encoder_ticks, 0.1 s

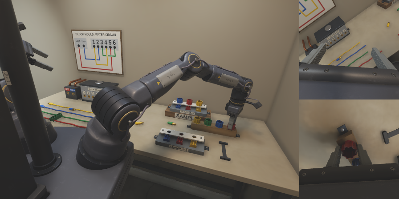R joints 31 63 -56 41 39 73 -122, 456 -666 59, 0 0 -100, -86 51 0, 38. L joints -1 -41 -11 134 14 41 100, 313 238 368, 74 -37 -57, -63 -69 -37, 110. Torso joints 557. Base. Camera -327 -375 491, 91 17 -38, 19 -98 2
2405,2769,1415,2511,2487,2876,660,38,2036,1581,1919,3575,2213,2515,3185,110,557,0,0,2048

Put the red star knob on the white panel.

2404,2769,1415,2512,2486,2876,660,0,2036,1581,1919,3575,2213,2515,3185,110,557,0,0,2048
